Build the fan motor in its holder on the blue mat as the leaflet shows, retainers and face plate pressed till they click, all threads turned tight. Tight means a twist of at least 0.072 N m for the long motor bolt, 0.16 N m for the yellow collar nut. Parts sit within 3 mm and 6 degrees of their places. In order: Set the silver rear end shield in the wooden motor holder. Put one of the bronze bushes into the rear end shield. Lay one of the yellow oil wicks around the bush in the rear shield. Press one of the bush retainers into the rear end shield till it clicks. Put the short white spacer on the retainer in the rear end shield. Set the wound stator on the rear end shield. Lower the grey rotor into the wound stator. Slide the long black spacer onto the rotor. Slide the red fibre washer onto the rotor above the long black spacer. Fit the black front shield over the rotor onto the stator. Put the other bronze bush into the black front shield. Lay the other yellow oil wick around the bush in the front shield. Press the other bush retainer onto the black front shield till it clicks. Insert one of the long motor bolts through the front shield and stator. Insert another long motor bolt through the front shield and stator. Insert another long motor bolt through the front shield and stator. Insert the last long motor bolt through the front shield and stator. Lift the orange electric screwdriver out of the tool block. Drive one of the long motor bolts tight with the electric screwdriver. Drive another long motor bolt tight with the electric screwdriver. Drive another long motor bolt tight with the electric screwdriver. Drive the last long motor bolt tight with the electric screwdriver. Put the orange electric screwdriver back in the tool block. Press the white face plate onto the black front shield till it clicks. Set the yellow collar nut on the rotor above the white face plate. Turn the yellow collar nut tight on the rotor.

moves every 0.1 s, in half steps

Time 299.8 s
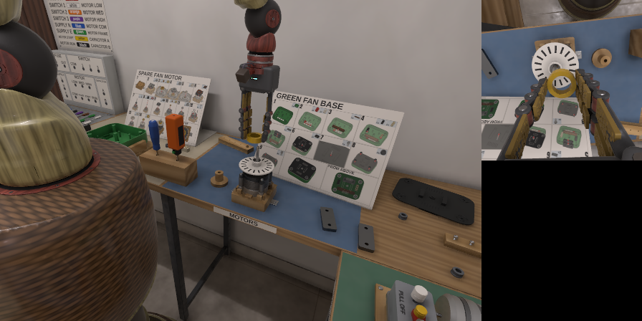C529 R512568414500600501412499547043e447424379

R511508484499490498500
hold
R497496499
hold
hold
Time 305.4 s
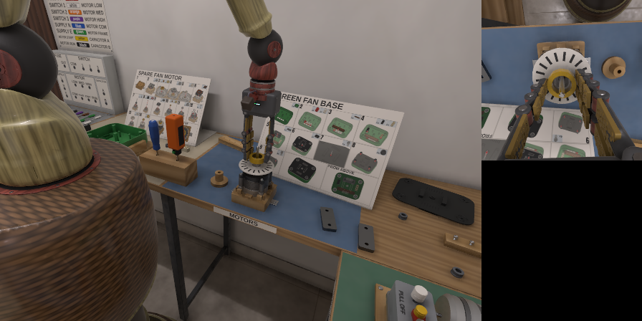C529 R514583412500600500410500543043e456431382

hold
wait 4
R495498497
R497502497
R497506499
R497508499
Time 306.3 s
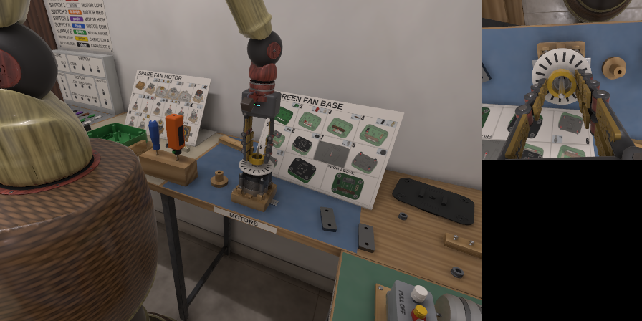C529 R514584412500600500410500543043e456431383

hold
R497496499
hold
hold
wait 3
R497496499500542500500
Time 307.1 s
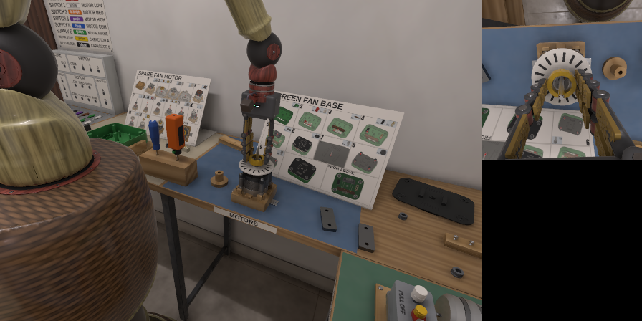C529 R514584412500600500410500543043e456432383

R497498499500586500500
R497498499500608500500
R497498499500608500500
R497498499500608500500
R497498499500608500500
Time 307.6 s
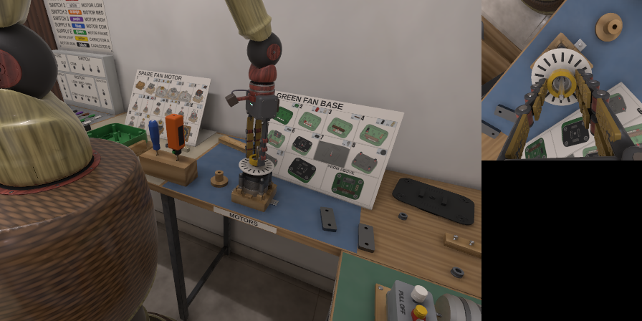C529 R514584412500600500473500596043e456432383

R497498499500610500500
R497498499500610500500
R497498499500608500500
R497498499500608500500
R497498499500610500500
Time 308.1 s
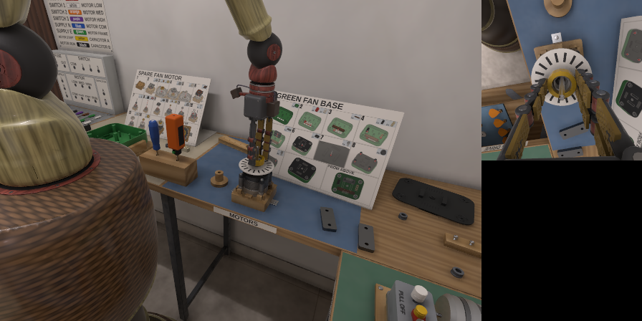C529 R514584412500600500563500577043e456432383

R497498499500610500500
R497498499500608500500
R498498501500608500500
R498498501500610500500
R498498501500610500500
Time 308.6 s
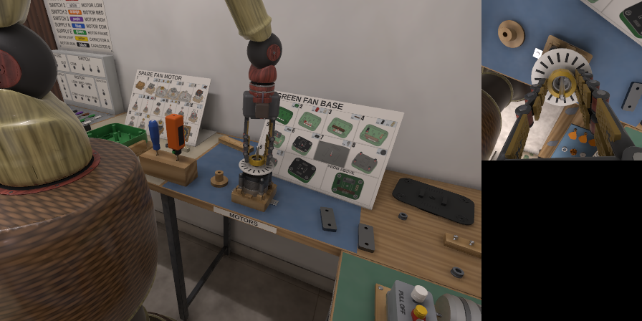C529 R514584412500600500600500492043e457432383

R498498501500608500500
R498498501500602500500
R500498500500566500500
R500498500500528500500
hold
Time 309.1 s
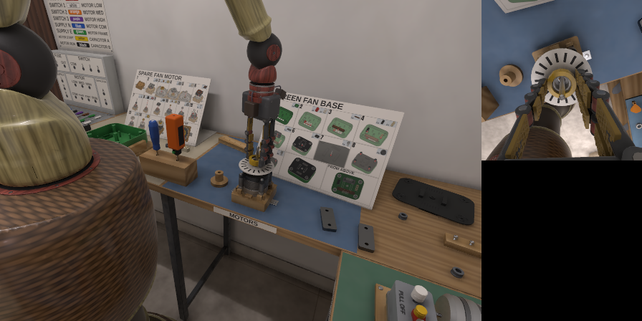C529 R514585412500600500573500431043e457432383

hold
R497496499
hold
R497496499500500500500
hold
R497496499500500500510
hold
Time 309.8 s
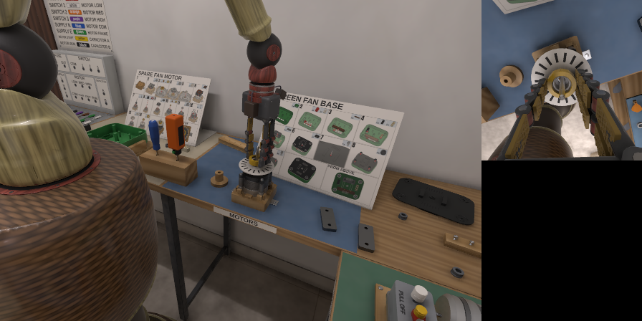C529 R514585412500600500572500431043e456432383

hold
hold
hold
R497498499
R497498499500496500500
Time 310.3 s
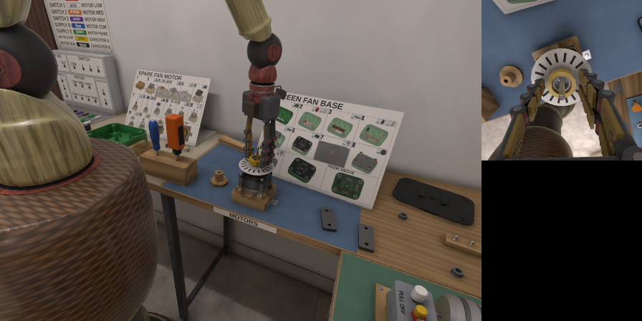C529 R514584412500600500572500431053e457432383

R497498499500462500500
R497496499500420500500
R498496501502392499500
R498496501502384499500
R497498499500384500500
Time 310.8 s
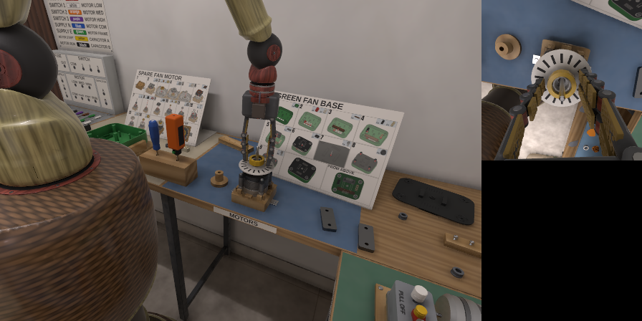C529 R514585412500600500598500480053e457432383

R499496496500384500500
R497496499500384500500
R497496499502384499500
R497498499500384500500
R497496499500386500500
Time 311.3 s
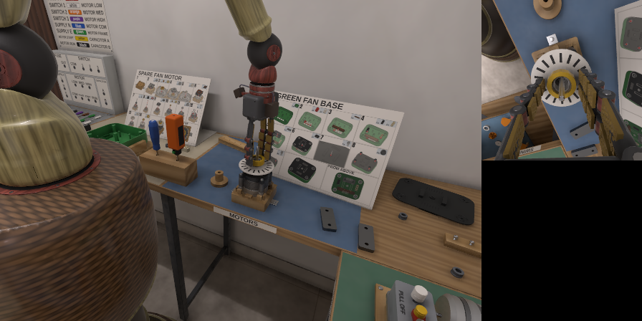C529 R514585412500600500568500573053e457432383

R497496499500384500500
R497496499502384499500
R497498499502384499500
R497496499500386500500
R497496499500384500500
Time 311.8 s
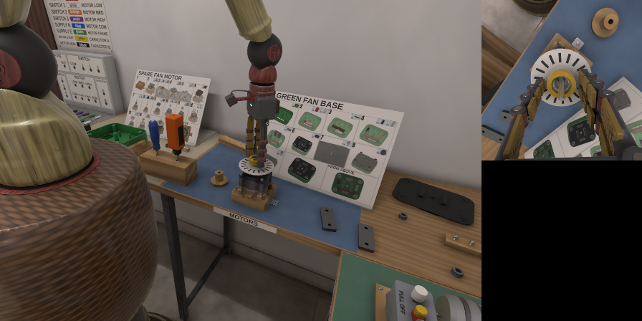C529 R514585412500600500464500593053e457432383

R499496498500384500500
R497498499500384500500
R497498499501386497500
R497496499502384499500
R497496499500384500500
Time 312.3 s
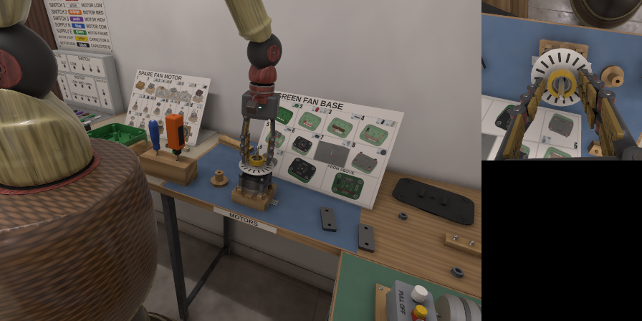C529 R514585412500600500402500518053e457432383

R497496499500384500500
R497498499500386500500
R497496499502386499500
R497496499502384499500
R497496499502384499500
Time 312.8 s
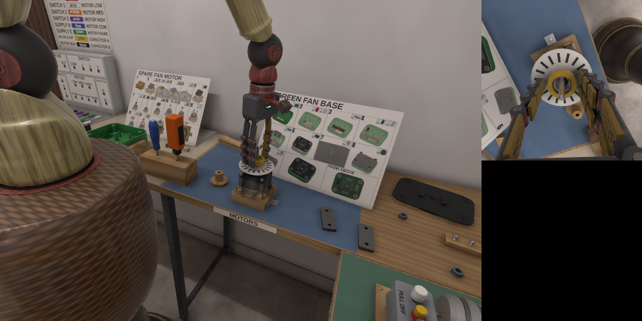C529 R514585412500600500433500426053e457432383

R497496499499384498500
R497496499499384498500
R497496499500388500500
R497498499500422500500
R497498499500464500500
